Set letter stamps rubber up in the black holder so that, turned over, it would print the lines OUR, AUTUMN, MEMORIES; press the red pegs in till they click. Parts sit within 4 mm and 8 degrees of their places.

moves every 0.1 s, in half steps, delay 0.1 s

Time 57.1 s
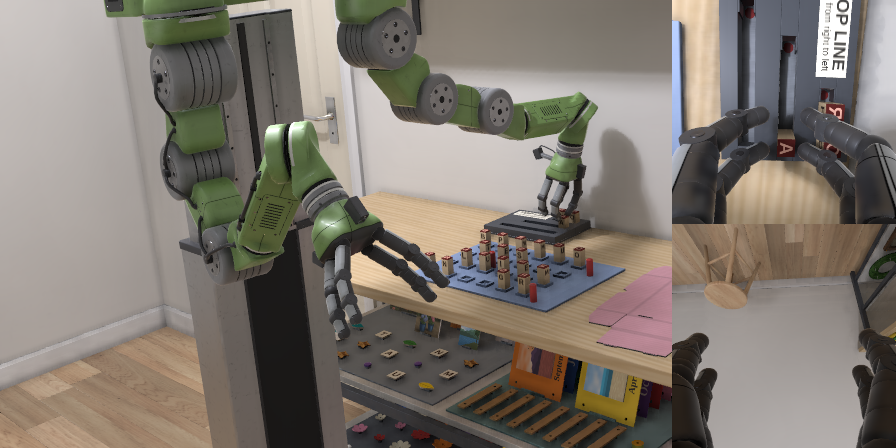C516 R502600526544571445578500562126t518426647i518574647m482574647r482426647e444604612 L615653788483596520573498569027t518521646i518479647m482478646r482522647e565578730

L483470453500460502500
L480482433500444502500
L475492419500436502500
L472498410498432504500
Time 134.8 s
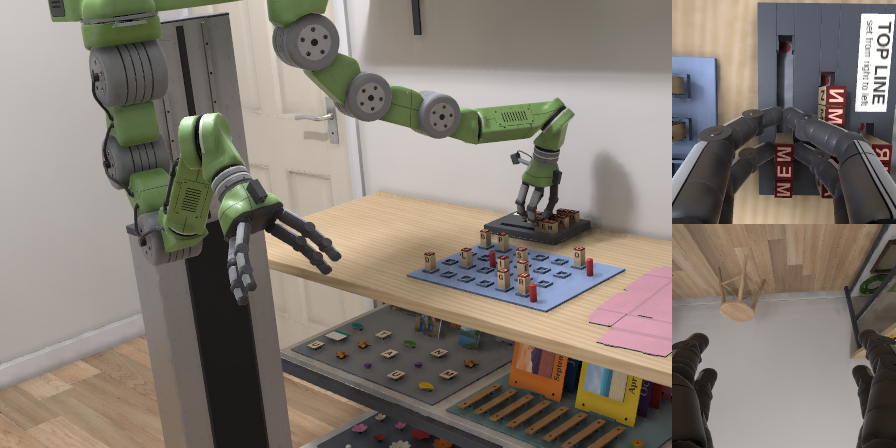C516 R468600564544571445579500562126t518426647i518574647m482574647r482426647e410605649 L601656788481596520575501566000t518505647i518492647m482485647r482516647e541581750

Lt500498498
Li500503498
hold
L498496500t500502500i500499499m500503498r500497498
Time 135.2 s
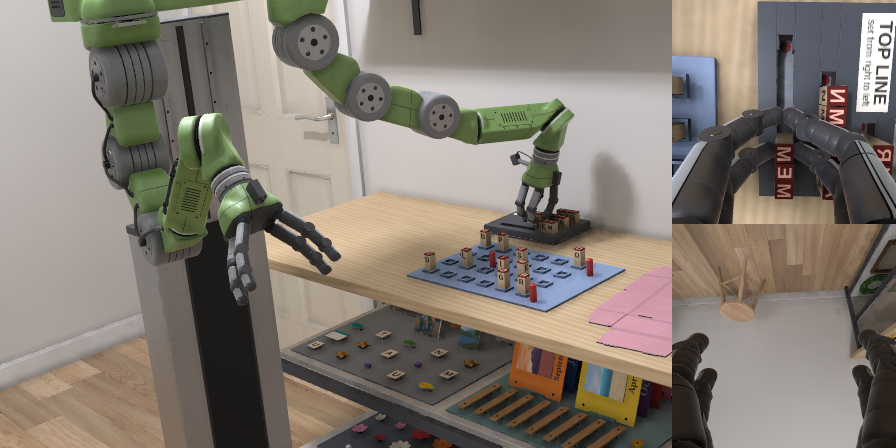C516 R468600564544571445579500562126t518426647i518574647m482574647r482426647e410605649 L601657788482596520575501566000t518505646i518492646m482485647r482516647e541581750

Lt500511501i500491501m500497499r500502499
L496494500t500516501i500486501m500493500r500506500
L496490500m500493500r500506500
L498476496
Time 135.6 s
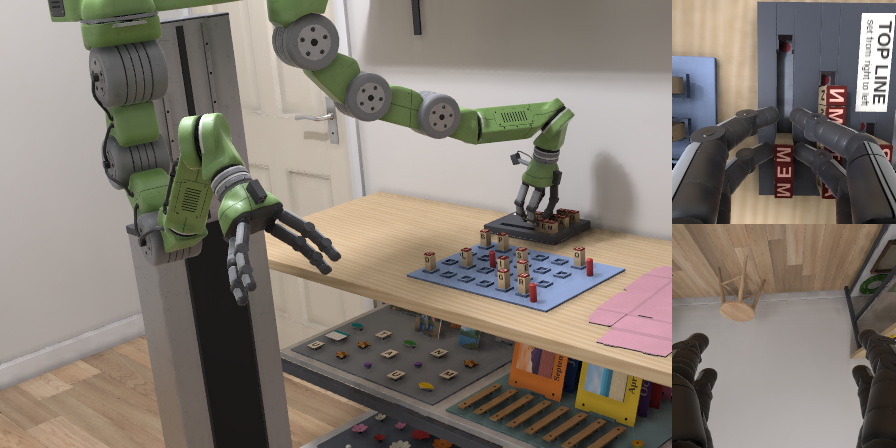C516 R468600564544571445579500562126t518426647i518574647m482574647r482426647e410605649 L601656788482596520575501566014t518515647i518485646m482483647r482518646e541581750

L499462486
L504462464
L508468437498500498500
L512480411
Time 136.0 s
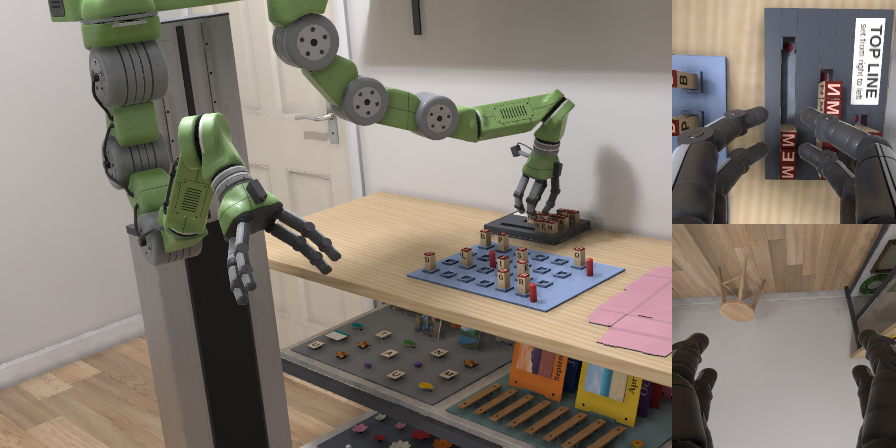C516 R468600564544571445579500562126t518426647i518574647m482574647r482426647e410605649 L601650784482596520575501566028t518522647i518478647m482478647r482522646e540582748

L515492393
L517498385498500500500
L517498383498502498500
L519498385498502498500
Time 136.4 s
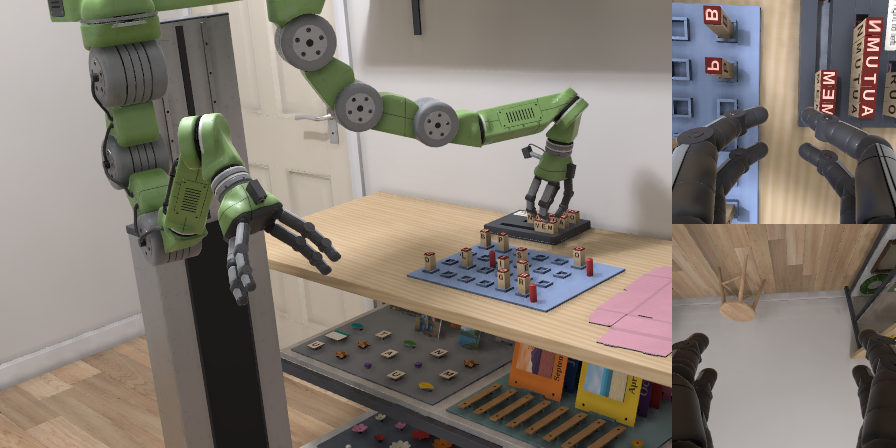C516 R468600564543571445579500562126t518426647i518574647m482574647r482426647e410605649 L605648759483597519575500566028t518522647i518478647m482478647r482522646e539584735

L517498385496500498500
L514504397496500498500
L512510411
L508518439498500498500
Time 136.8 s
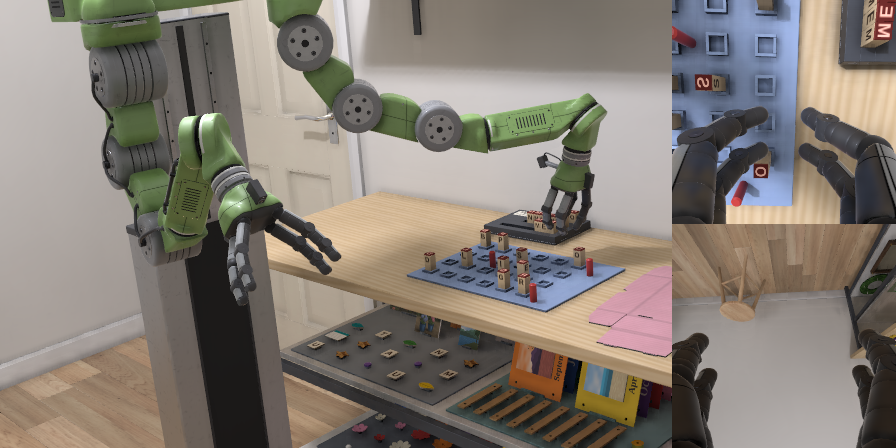C516 R468600564544571445579500562126t518426647i518574647m482574647r482426647e410605649 L609649736484597518576500566028t518522647i518478647m482478647r482522646e542583725

L504520464
L499514484
hold
hold
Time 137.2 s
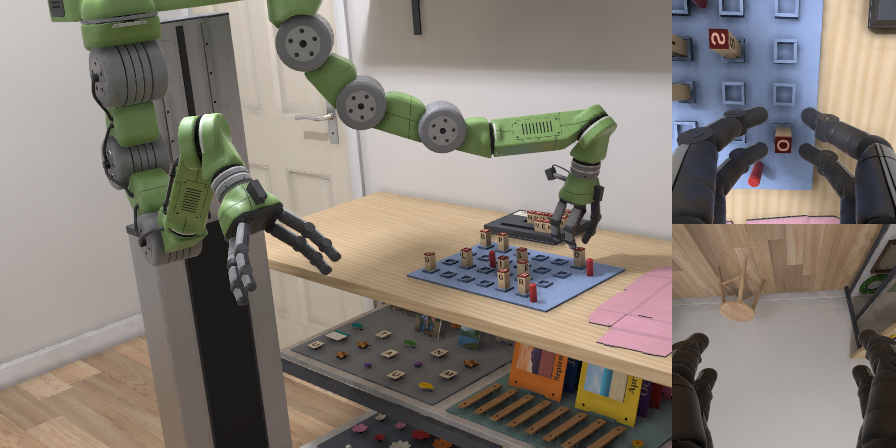C516 R468600564544571445579500562126t518426647i518574647m482574647r482426647e410605649 L610653729485597517576500566028t518522647i518478647m482478647r482522646e542583723

hold
L498508500t500497500i500503500m500503500r500498500
L498518500500502500500t500494500i500505500m500505500r500495500
L496520500i500505500m500505500
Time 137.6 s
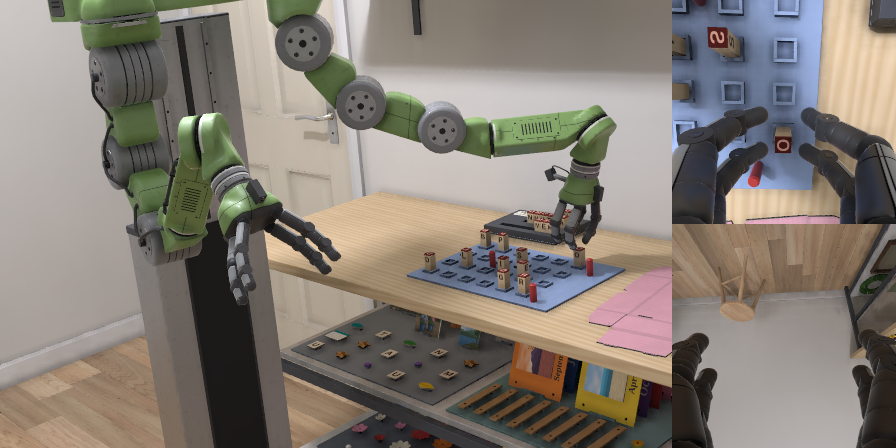C516 R468600564544571445579500562126t518426647i518574647m482574647r482426647e410605649 L610654729485597517576500565025t518520647i518479647m482479647r482521646e543583723

L496514500t500495500i500505500m500505500r500495500
L496508500500500498500t500495500i500505500m500505500r500495500
L498500500t500495500i500505500m500505500r500495500
Lt500495500i500506500m500501500r500499500
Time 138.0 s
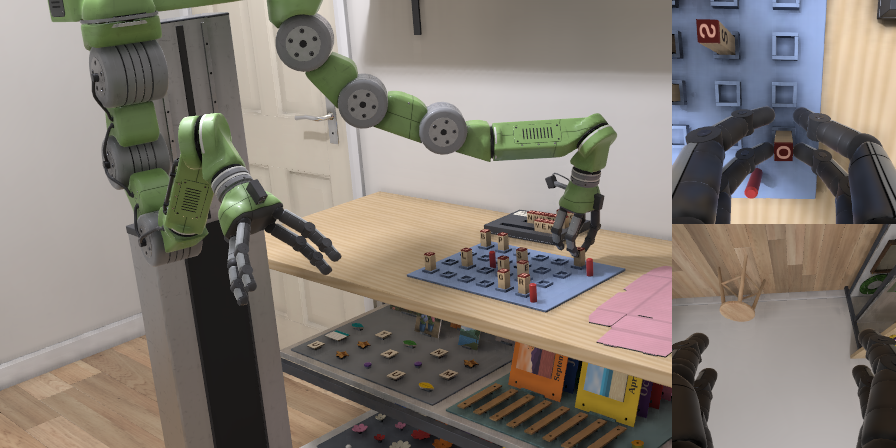C516 R468600564544571445579500562126t518426647i518574647m482574647r482426647e410605649 L610657729485597517576500565012t518513647i518486647m482484647r482516647e543584723

Lt500495500i500506500r500500499
Lt500495500i500506500
Lt500495500i500506500
Lt500498499i500503498m500505498r500496499
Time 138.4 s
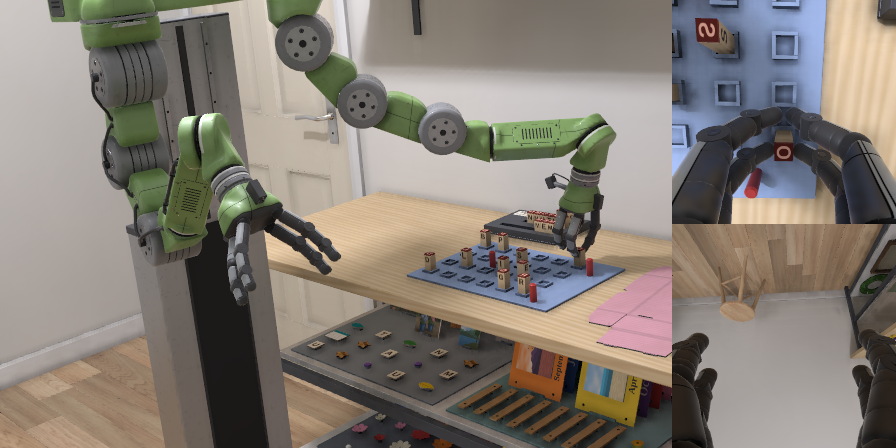C516 R468600564544571445579500562126t518426647i518574647m482574647r482426647e410605649 L610657729485597517576500565000t518507647i518492647m482484647r482517646e543584723

Lt500495497i500509495m500512496r500489497
hold
Lt500498498i500503498m500506498r500495498
L496494500t500499499r500495498
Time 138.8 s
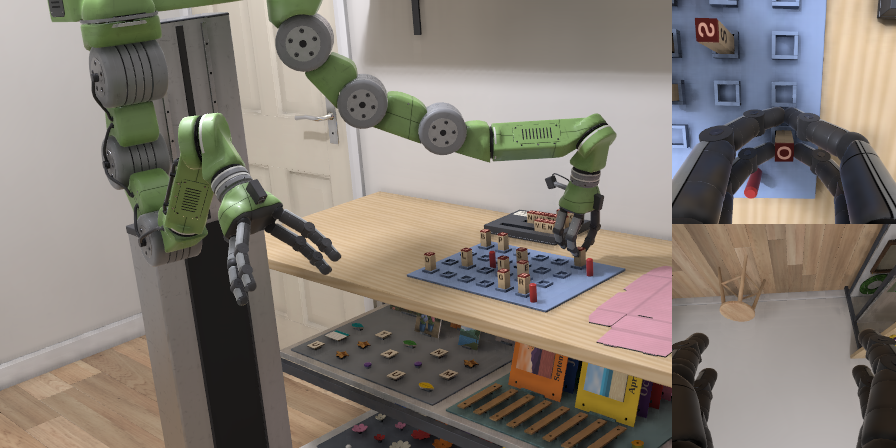C516 R468600564544571445579500562126t518426647i518574647m482574647r482426647e410605649 L610657729485597517576500565000t518506646i518494646m482486647r482516646e543584723

L496486500
L498464500i500503499
L496444502
L495434514
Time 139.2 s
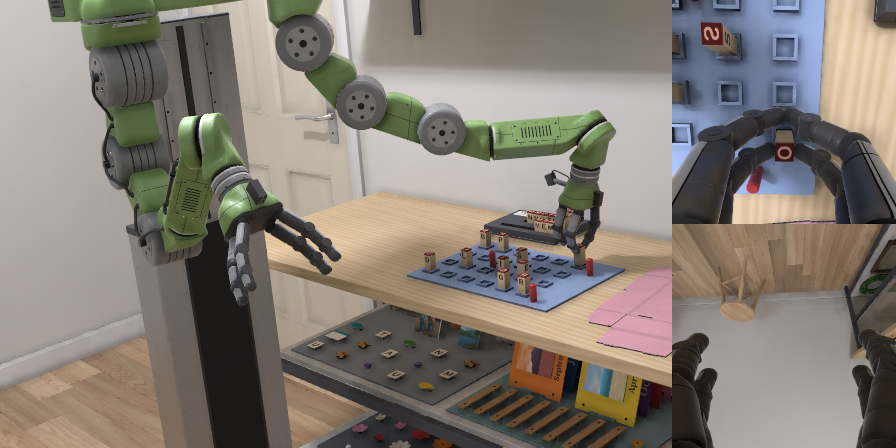C516 R468600564544571445579500562126t518426647i518574647m482574647r482426647e410605649 L610652729486598517576500565000t518507646i518493646m482486647r482516646e542583723

L490440531
L484458559500498502500
L477478586
L475490606
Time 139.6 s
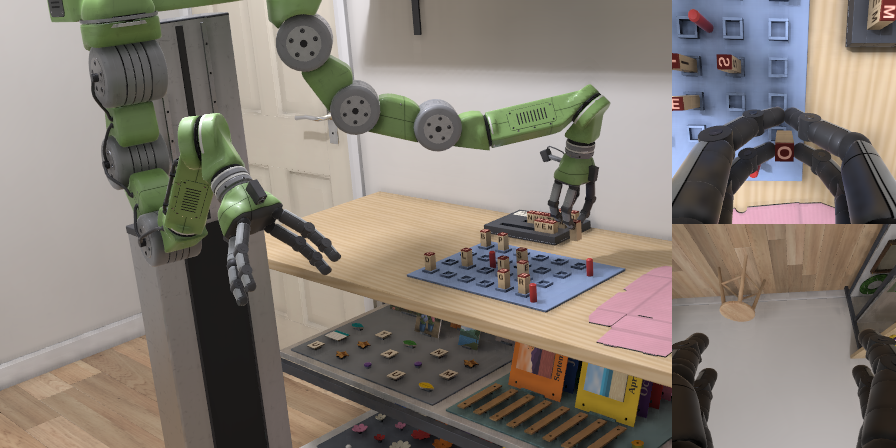C516 R468600564544571445579500562126t518426647i518574647m482574647r482426647e410605649 L608642738486598517576500565000t518507646i518493646m482486647r482516646e539583729

L471494616
L470498620
L469498618502498500500
L471498618
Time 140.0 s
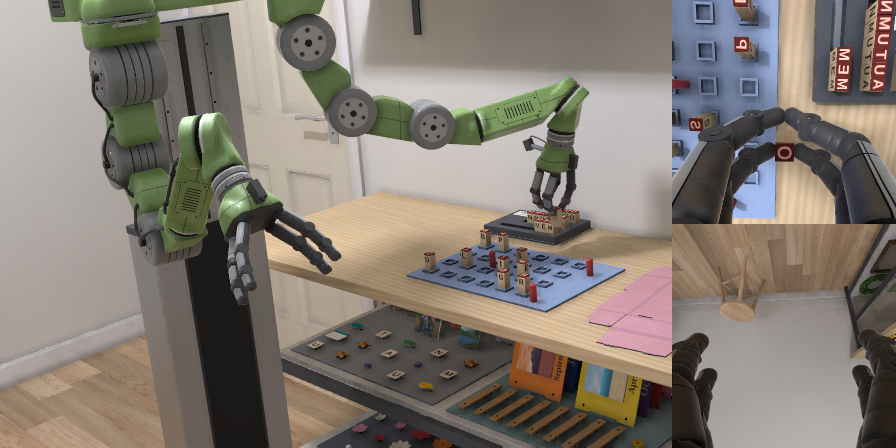C516 R468600564544571445578500562126t518426647i518574647m482574647r482426647e410605649 L603641763485598516575500566000t518507646i518493646m482486647r482516646e536584740

L471498616
L475500604
L477502586500498500500
L486506557
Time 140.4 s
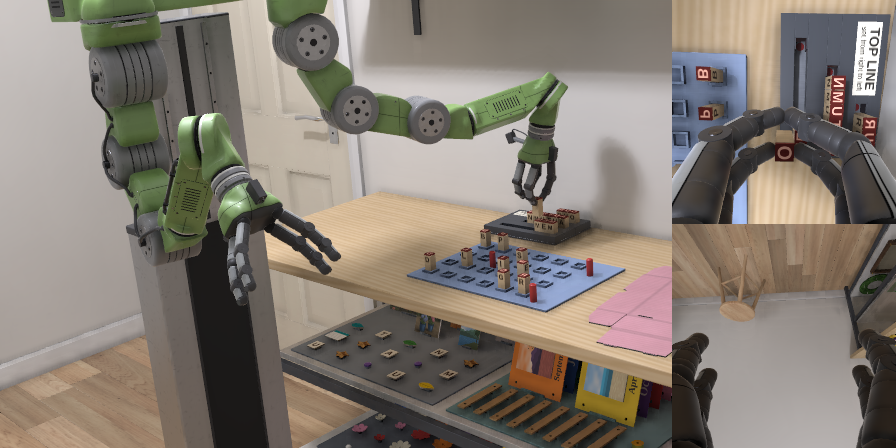C516 R468600564544571445578500562126t518426647i518574647m482574647r482426647e410605649 L598642786485597516575500566000t518507646i518493646m482486647r482516646e535582750

L490514533
L495528512
L496538502
L498534500
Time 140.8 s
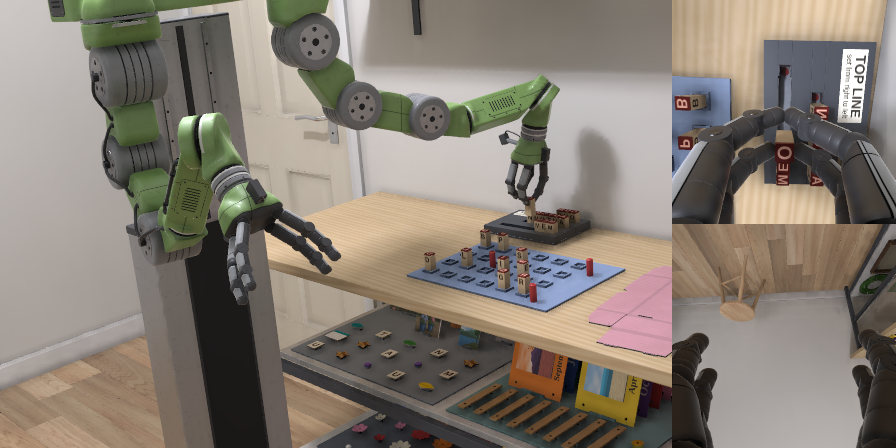C516 R468600564544571445579500562126t518426647i518574647m482574647r482426647e410605649 L597645792484597516574501567000t518507646i518493646m482486647r482516646e536582752

L498522500
L498508500
hold
hold
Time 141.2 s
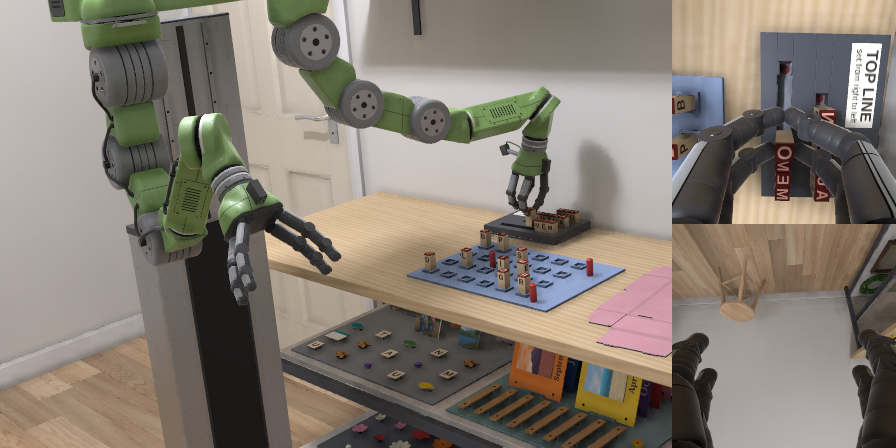C516 R468600564544571445579500562126t518426647i518574647m482574647r482426647e410605649 L597651792484597516574501567000t518507646i518493646m482486647r482516646e536584752

L498502496500500498500
L501506492500502496500
L502512494
L500516496500500498500
